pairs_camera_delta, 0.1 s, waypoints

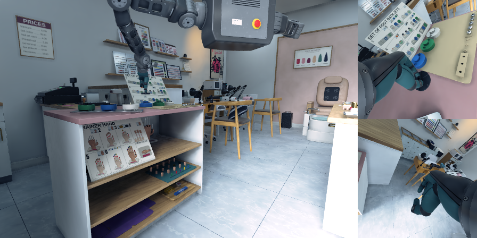R 476 -577 1546, 0 99 15, -24 -15 96, 11, tips 17 29 107, 17 65 108, 7 44 74, -10 40 66. L -221 -185 1217, -2 99 15, 15 15 -98, 4, tips 16 -32 124, 16 -58 126, 6 -45 63, -10 -43 55. Base. Camera 916, 0 -99 -15

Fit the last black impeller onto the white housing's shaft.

R: position x=+0 y=+1 z=+0 rotation rx=+0.0 ry=+0.0 rz=-0.1 grip=+1 thumb thumb_x=+0 thumb_y=-1 thumb_z=+0 index index_x=+0 index_y=+0 index_z=+0 middle middle_x=+0 middle_y=+0 middle_z=+0 ring ring_x=+0 ring_y=+0 ring_z=-2 | L: position x=-12 y=+3 z=-28 rotation rx=-0.5 ry=+2.4 rz=+0.2 grip=-4 thumb thumb_x=+1 thumb_y=-10 thumb_z=-3 index index_x=+1 index_y=+9 index_z=-3 middle middle_x=+0 middle_y=+0 middle_z=+0 ring ring_x=+0 ring_y=+1 ring_z=+1 | base forward=+0 left=+0 turn_left=-0.1
